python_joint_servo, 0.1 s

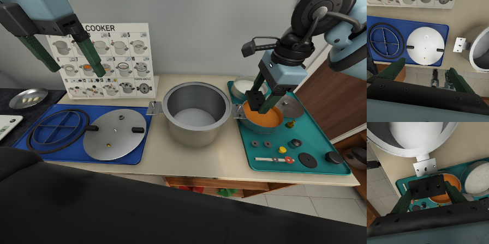R joints 123 36 -81 100 -81 102 -31, 494 -163 165, 1 0 -100, 99 11 1, 79. L joints 147 60 -89 112 117 -110 57, 398 304 270, 0 0 -100, 0 -100 0, 110. Torso joints 422. Base. Camera 178 13 422, 59 11 -80, 18 -98 0
right.servo_j([2.152, 0.630, -1.412, 1.753, -1.421, 1.784, -0.535])
right.gripper.move(0.079)
left.servo_j([2.574, 1.050, -1.554, 1.950, 2.043, -1.926, 0.989])
left.gripper.move(0.110)
torso.move(0.422)
base.move(0.000, 0.000, 0.000)

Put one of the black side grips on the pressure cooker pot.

right.servo_j([2.156, 0.615, -1.407, 1.750, -1.415, 1.786, -0.522])
right.gripper.move(0.069)
left.servo_j([2.575, 1.050, -1.553, 1.950, 2.043, -1.926, 0.989])
